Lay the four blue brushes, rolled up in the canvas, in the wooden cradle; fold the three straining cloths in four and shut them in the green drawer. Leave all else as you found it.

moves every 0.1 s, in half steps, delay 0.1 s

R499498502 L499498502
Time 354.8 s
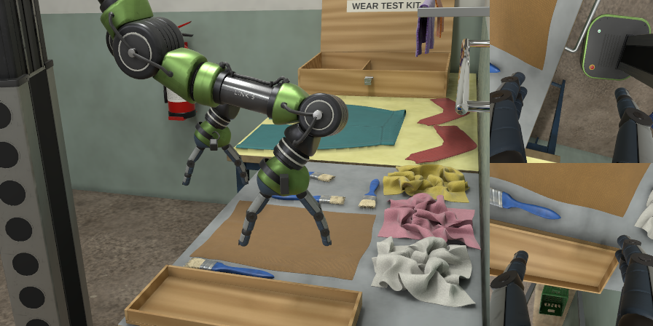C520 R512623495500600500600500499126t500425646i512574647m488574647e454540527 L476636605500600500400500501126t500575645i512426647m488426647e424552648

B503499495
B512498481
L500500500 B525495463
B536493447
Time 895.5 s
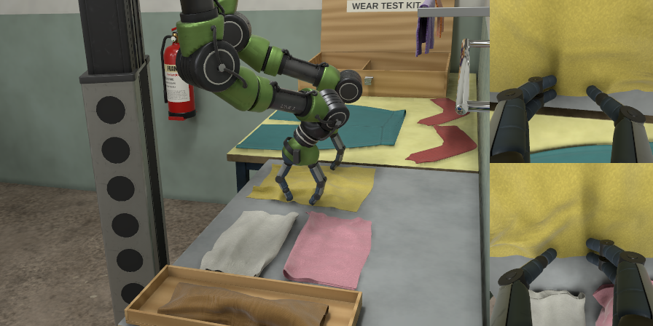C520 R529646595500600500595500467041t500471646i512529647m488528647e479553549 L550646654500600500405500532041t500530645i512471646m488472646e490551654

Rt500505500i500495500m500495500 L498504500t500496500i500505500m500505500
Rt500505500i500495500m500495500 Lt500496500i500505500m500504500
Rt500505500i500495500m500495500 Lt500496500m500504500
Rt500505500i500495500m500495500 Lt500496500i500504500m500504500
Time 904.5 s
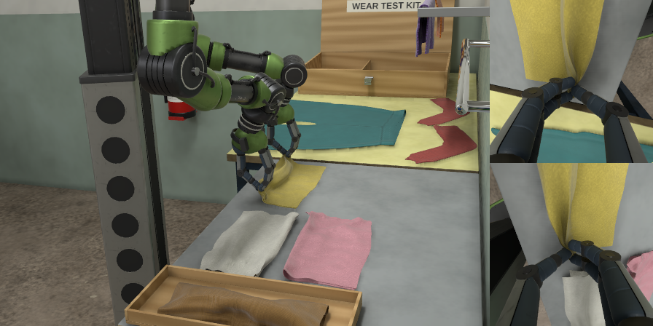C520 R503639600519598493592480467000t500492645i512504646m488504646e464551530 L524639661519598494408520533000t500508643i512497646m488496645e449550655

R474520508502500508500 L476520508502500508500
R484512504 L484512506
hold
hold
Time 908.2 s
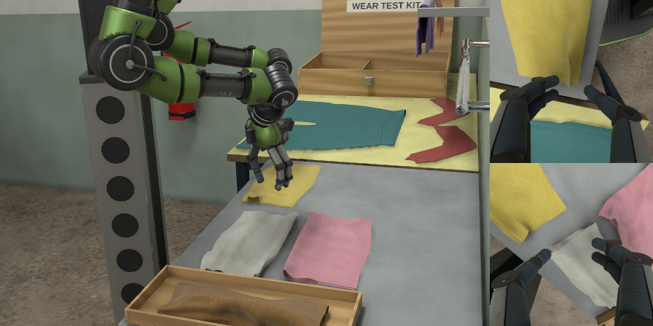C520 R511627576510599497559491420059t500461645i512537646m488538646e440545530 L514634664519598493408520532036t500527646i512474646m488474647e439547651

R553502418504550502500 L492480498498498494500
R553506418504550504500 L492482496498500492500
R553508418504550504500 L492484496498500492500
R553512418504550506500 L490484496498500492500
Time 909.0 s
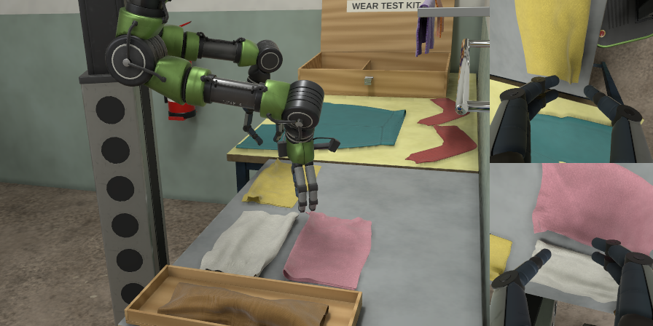C520 R527629551504600499508498400059t500461645i512537646m488538646e446549552 L511628663526596491409527531036t500527646i512474646m488474647e432544649

R551514420504550506500 L488486494498500492500
R544522430504544504500 L490488496498500492500
R536532442502538504500 L490490496498500494500
R526540458500528502500 L490492496498500496500
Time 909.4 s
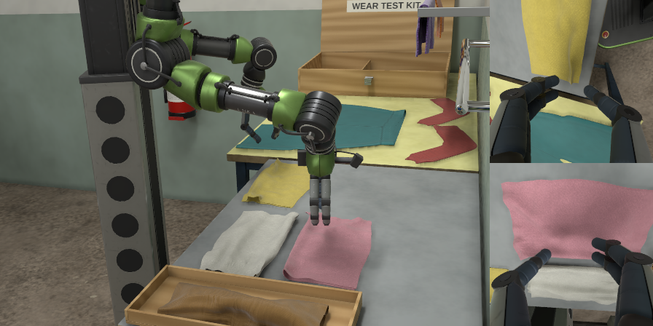C520 R535632538501600501482501402059t500461645i512537646m488538646e456551553 L510626662530595490410532531036t500527646i512474646m488474647e428542648

R518540474500520500500 L494492498498500496500
R510530486500512500500
hold
L498500500
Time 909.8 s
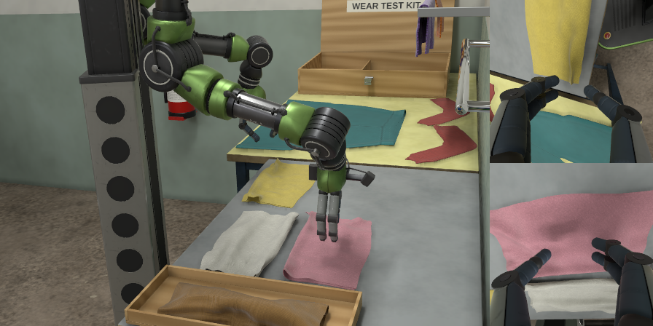C520 R539638533500600501469501405059t500461645i512537646m488538646e461552552 L509625661532594489411534531036t500527646i512474646m488474647e426540647

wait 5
R500500502
hold
hold
hold
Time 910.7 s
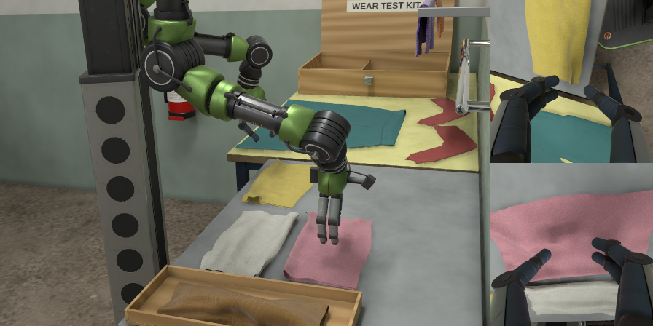C520 R539639533500600501468501405059t500461645i512537646m488538646e462552551 L509625661532594489411534531036t500527646i512474646m488474647e426540647

R498504500
R498510500
R496518500498502498500
R498522500
R498524500
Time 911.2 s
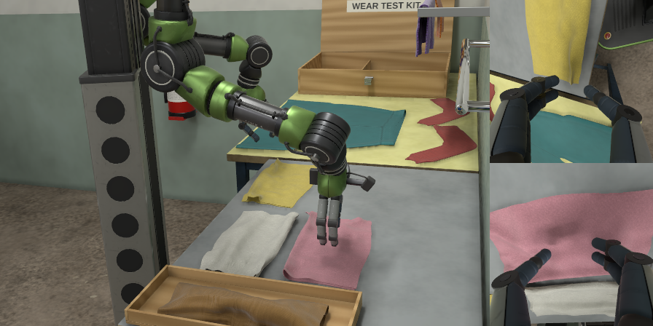C520 R539640533500600501468501405059t500461645i512537646m488538646e462552551 L509625661532594489411534531036t500527646i512474646m488474647e426540647

R498524500
R498520500
R500514500
R500508500
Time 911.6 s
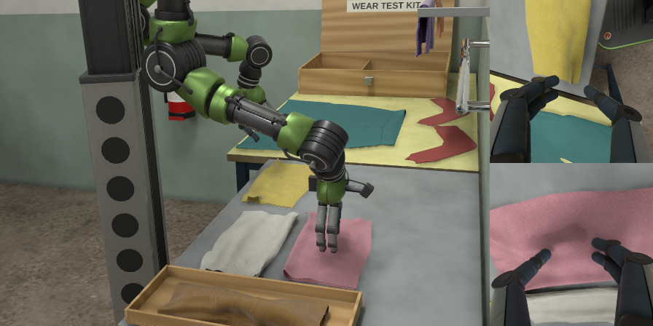C520 R539644532500600500467501406059t500461645i512537646m488538646e463552551 L509625661532594489411534531036t500527646i512474646m488474647e426540647

hold
hold
R498500500
hold
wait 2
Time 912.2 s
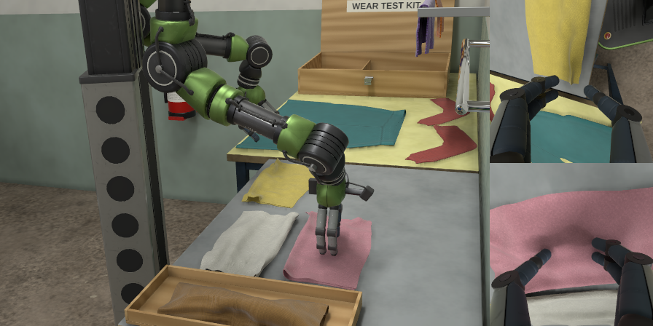C520 R539645532501600500467501406059t500461645i512537646m488538646e463552551 L509625661532594489411534531036t500527646i512474646m488474647e426540647

R500504500
R500506500
R500508500
R500508500
R500508500
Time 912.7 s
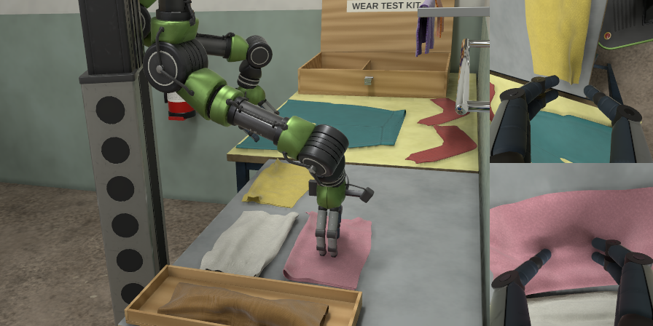C520 R539646532501600500467501406059t500461645i512537646m488538646e464552551 L509625661532594489411534531036t500527646i512474646m488474647e426540647

hold
hold
hold
Rt500504500i500496500m500496500
R498504500500500500500t500505500i500495500
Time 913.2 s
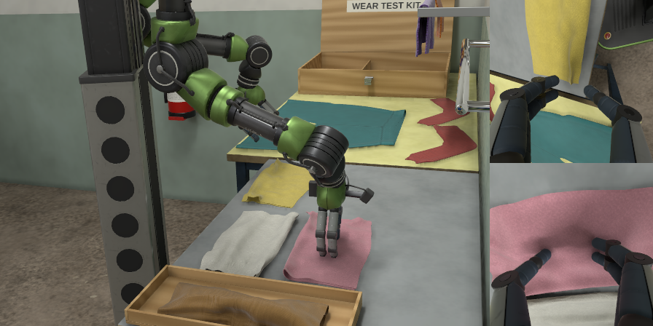C520 R539646532501600500467500406059t500461645i512537646m488537646e464552550 L508625661532594489411534531036t500527646i512474646m488474647e426540647

R498506500498500500500m500495500
Rt500505500i500495500m500495500
Rt500505500
Ri500496500m500496500
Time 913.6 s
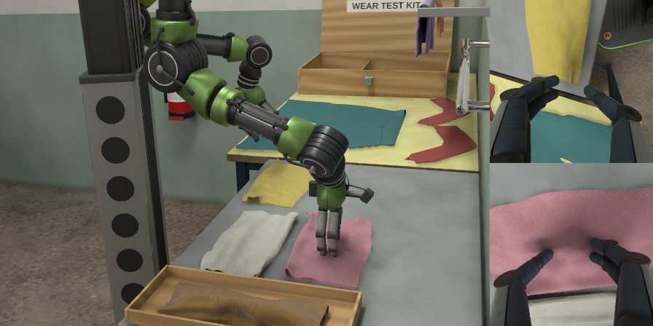C520 R539646532501600499467500406052t500465645i512533646m488533646e464552550 L509625661532594489411534531036t500527646i512474646m488474647e426540647

R498504500t500505500i500496500m500496500
Ri500496500m500496500
R498506500t500504500i500496500m500496500
Rt500504500i500496500m500496500
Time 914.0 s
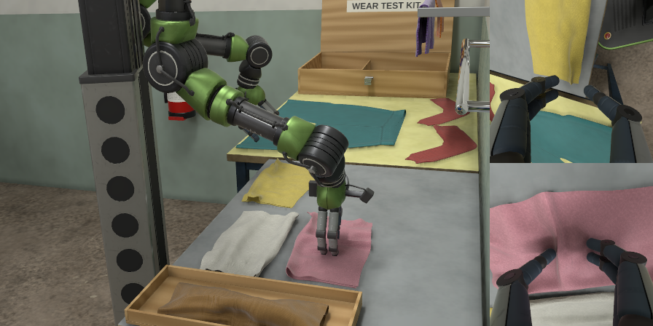C520 R539646532501600499467500406043t500469645i512529646m488529646e464552550 L509625661532594489411534531036t500527646i512474646m488474647e426540647

Rt500504500i500496500m500496500
Rt500504500i500496500m500496500
Rt500504500i500496500m500496500
Rt500504501i500496501m500496501
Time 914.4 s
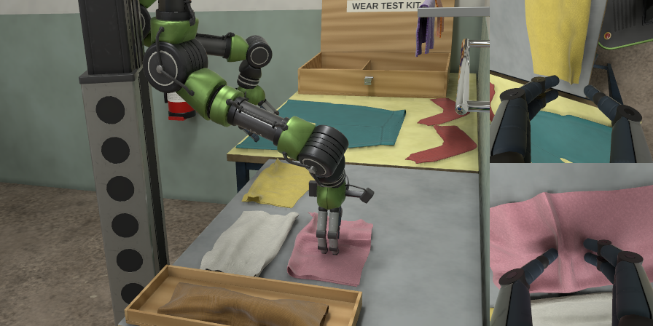C520 R539646532501600500467500406036t500472645i512525646m488525646e464552550 L509625661532594489411534531036t500527646i512474646m488474647e426540647

Rt500504501i500496501
Rt500504500i500496500m500496500
Rt500505500i500494500m500495500
R498506500t500505500m500495500
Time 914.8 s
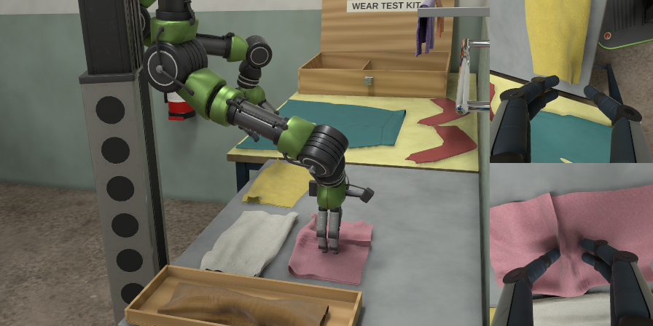C520 R539646532501600499467500406029t500476646i512521647m488522647e464552550 L508625661532594489411534531036t500527646i512474646m488474647e426540647

Rt500505500i500495500m500495500
Rt500505500i500495500m500495500
Rt500505500i500495500m500495500
Rt500505500i500495500m500495500
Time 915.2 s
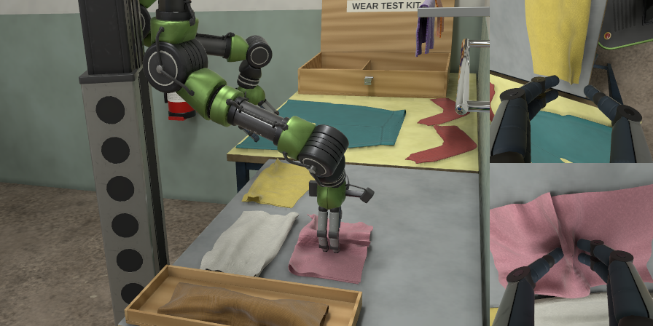C520 R539646532501600499467500406018t500481645i512516647m488516646e464552550 L509625661532594489411534531036t500527646i512474646m488474647e426540647

Rt500504500i500495500m500495500
Rt500504500i500495500m500495500
Rt500504500i500494500m500495500
Rt500504500i500494500m500495500
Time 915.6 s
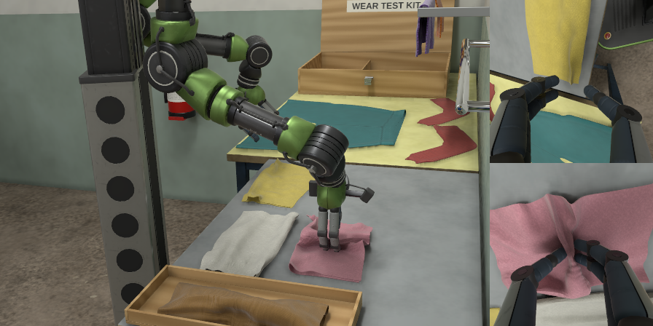C520 R539646532501600499467499406008t500486645i512511647m488511647e464552550 L509625661532594489411534531036t500527646i512474646m488474647e426540647

Rt500505500i500494500m500495500
Rt500501500i500493499m500494500
R496506502i500498499m500494500
Rt500500499m500493499
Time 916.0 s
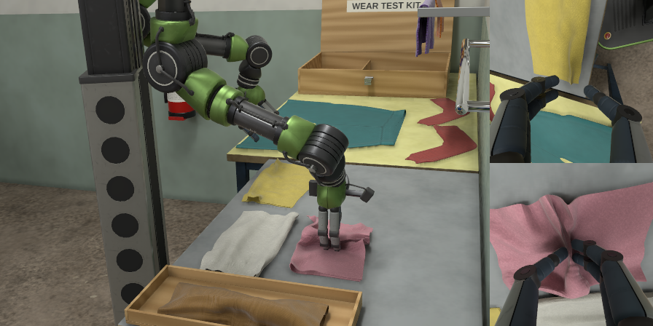C520 R539646532501600499467499406003t500487646i512507648m488507648e463552550 L508625661532594489411534531036t500527646i512474646m488474647e426540647

Rt500507497i500494497m500495497
Rt500515494i500487495m500490495
R498506502t500523489i500482491m500484491
Rt500524488i500481491m500483491
Rt500523488
hold
R498498500
R498486500
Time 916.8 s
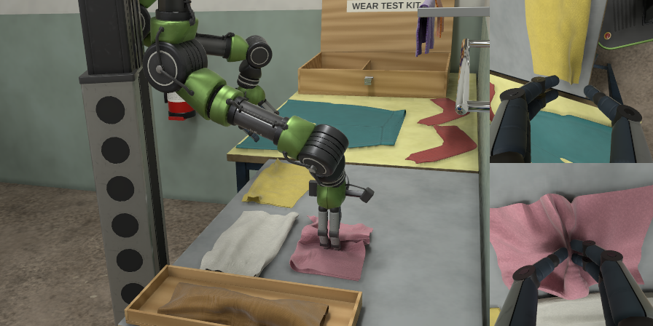C520 R539646532501600499467499406001t500488645i512506647m488505647e463552550 L509625661532594489411534531036t500527646i512474646m488474647e426540647

R498470500
R498450500
R500436500502500500500
R500430500
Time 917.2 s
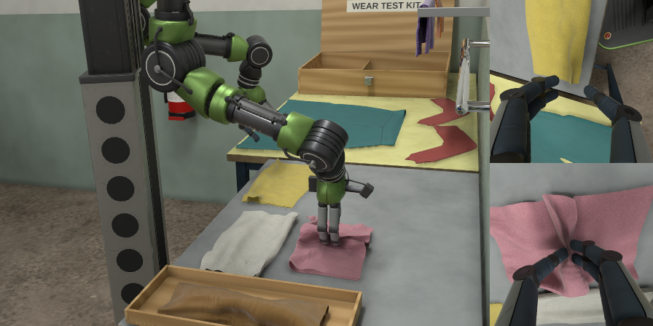C520 R539642532501600499467499406001t500488645i512506647m488506647e462552551 L509625661532594489411534531036t500527646i512474646m488474647e426540647

R500428500
R500428500502500502500
R500428500
R500428500
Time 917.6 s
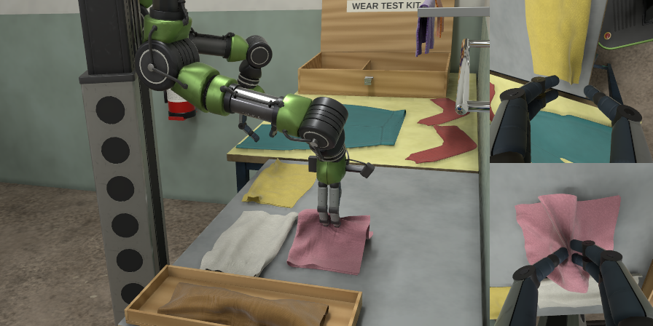C520 R539631532500600500467500406001t500488645i512506647m488506647e459552553 L509625661532594489411534531036t500527646i512474646m488474647e426540647

R500428500
R500428500
R500428500
R500428500
